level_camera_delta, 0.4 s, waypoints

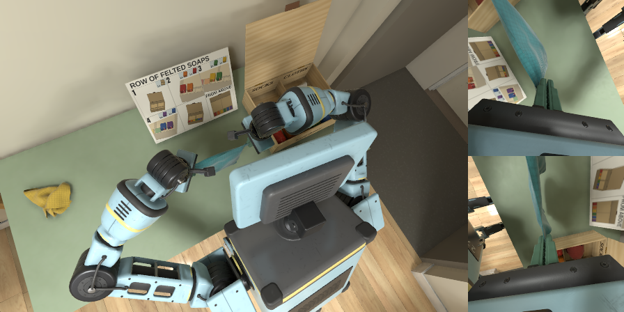R 134 751 287, -4 100 7, -48 -8 87, 2. L -57 753 181, 20 96 21, -24 25 -94, 2. Base. Camera 1868, 10 95 30, 99 -10 0

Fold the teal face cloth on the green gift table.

R500500500500500500502 L499500499496469494502 B500500500
